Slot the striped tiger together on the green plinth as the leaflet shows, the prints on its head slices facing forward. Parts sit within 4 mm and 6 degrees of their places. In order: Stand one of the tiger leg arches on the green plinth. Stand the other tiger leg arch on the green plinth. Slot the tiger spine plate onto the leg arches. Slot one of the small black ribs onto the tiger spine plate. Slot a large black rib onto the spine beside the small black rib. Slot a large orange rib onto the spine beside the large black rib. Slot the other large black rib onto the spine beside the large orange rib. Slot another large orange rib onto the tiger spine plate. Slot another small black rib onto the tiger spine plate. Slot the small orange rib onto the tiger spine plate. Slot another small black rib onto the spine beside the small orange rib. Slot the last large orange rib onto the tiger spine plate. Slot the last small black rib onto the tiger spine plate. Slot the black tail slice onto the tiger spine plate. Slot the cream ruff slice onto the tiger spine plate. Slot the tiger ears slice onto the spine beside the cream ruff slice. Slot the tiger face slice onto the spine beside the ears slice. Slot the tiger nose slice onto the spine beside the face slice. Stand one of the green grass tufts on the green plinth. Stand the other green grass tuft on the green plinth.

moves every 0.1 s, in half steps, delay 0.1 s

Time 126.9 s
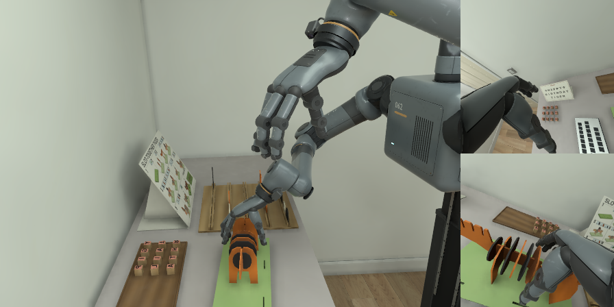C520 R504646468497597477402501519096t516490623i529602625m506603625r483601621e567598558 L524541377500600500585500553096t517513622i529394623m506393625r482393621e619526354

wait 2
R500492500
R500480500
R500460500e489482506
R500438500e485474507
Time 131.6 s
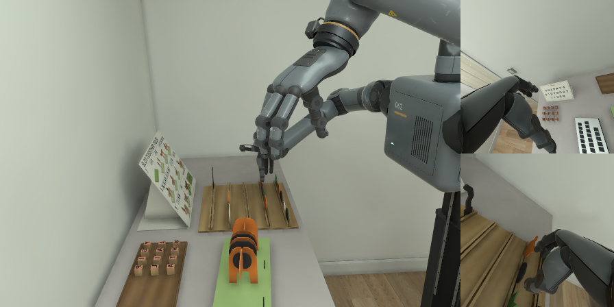C520 R526650590500600500512499599059t517510623i527586625m506584625r484584621e604577597 L524541378500600500585500553096t517513622i529394623m506393625r482393621e619526354

R500538500t500504500
R500538500t500499500i500499500
R502538499
R500534500
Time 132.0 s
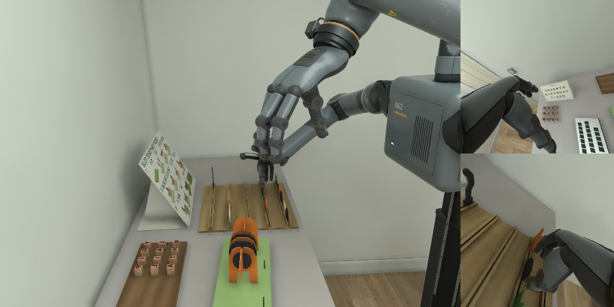C520 R526658590500600501512499599053t517513624i527583625m506582625r484582621e604582596 L524541378500600500585500553096t517513622i529394623m506393625r482393621e619526354

R500530500
R501516502
R502506499
hold
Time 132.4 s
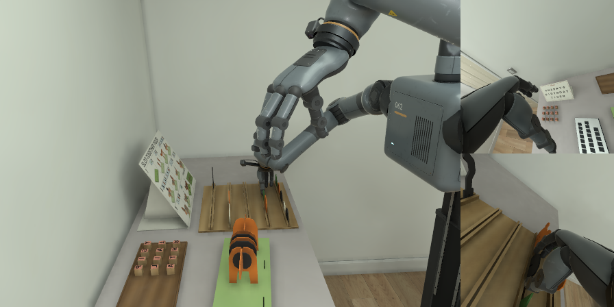C520 R526664590500600501512499599054t517512624i527582625m506582625r484582621e603585594 L524541378500600500585500553096t517513622i529394623m506393625r482393621e619526354

hold
hold
hold
hold
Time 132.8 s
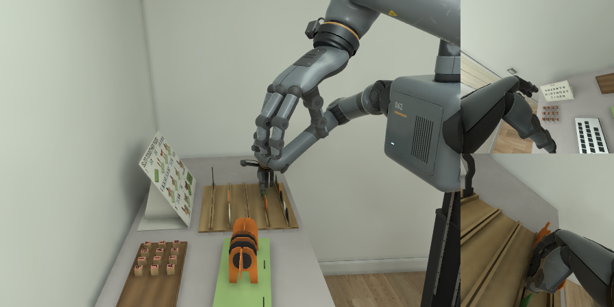C520 R526664590500600501512499599054t517512624i527582625m506582625r484582621e603585594 L524541378500600500585500553096t517513622i529394623m506393625r482393621e619526354

hold
Rt500505500i500495500m500495500r500495500
hold
Ri500495500m500495500r500495500
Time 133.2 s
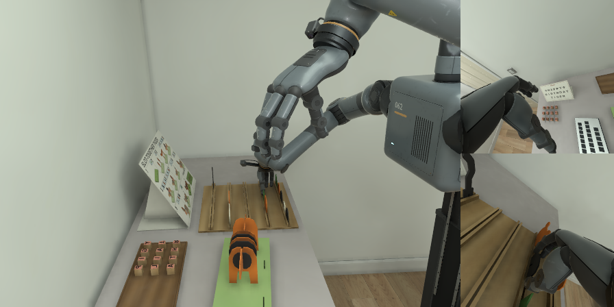C520 R526664590500600501512499599052t517512624i527581625m506581625r484581621e603585594 L524541378500600500585500553096t517513622i529394623m506393625r482393621e619526354

Rt500499500i500499500m500499500r500495500
Rt500502500i500499500
Rr500497500
Rt500503500i500498500r500498500
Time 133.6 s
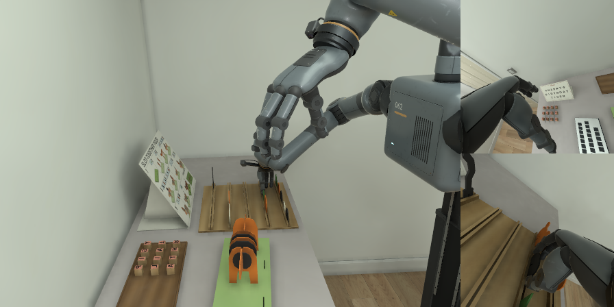C520 R526664590500600501512499599047t517514624i526578625m506577625r485574621e603585594 L524541378500600500585500553096t517513622i529394623m506393625r482393621e619526354

Rt500503500m500499500r500498500
Ri500497500
Rr500499500
hold
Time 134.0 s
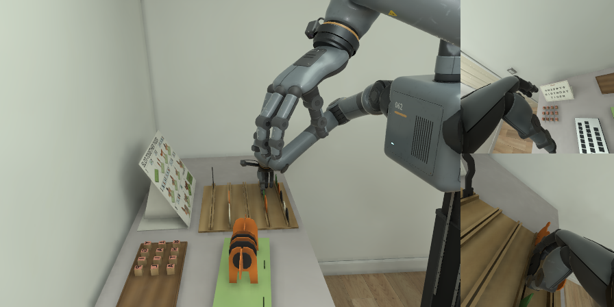C520 R526664590500600501512499599046t517515624i526578625m506577625r485572621e603585594 L524541378500600500585500553096t517513622i529394623m506393625r482393621e619526354

hold
hold
hold
hold
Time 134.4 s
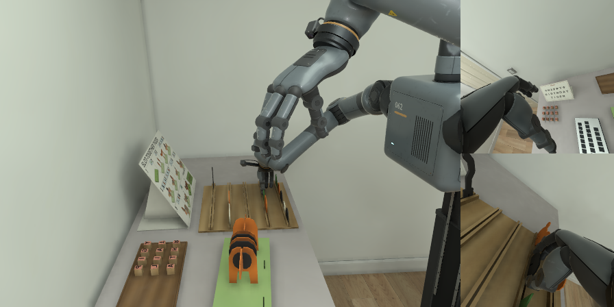C520 R526664590500600501512499599046t517515624i526578625m506577625r485572621e603585594 L524541378500600500585500553096t517513622i529394623m506393625r482393621e619526354

hold
hold
hold
hold
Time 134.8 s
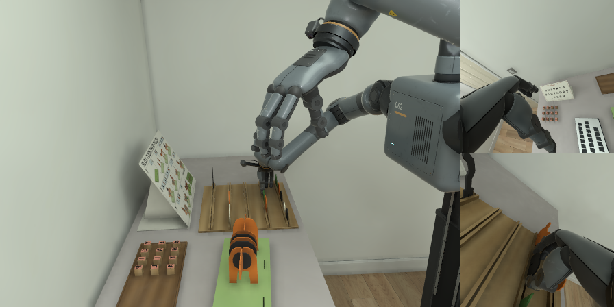C520 R526664590500600501512499599046t517515624i526578625m506577625r485572621e603585594 L524541378500600500585500553096t517513622i529394623m506393625r482393621e619526354

R500484500
R500466500
R500438500e502462514
R500414500e504446518
